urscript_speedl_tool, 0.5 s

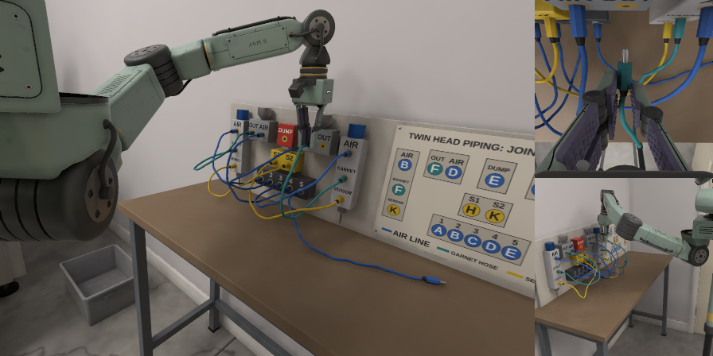R 114 92 651, 8 99 10, 78 0 -63, 13. Base. Camera 353, 2 29 96, 100 -8 0

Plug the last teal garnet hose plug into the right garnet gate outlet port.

speedl(in_tool([0.002, 0.000, 0.011, 0.00, -0.01, 0.00]), a=5)
rq_move(255)
set_base([0.000, 0.000, 0.000])
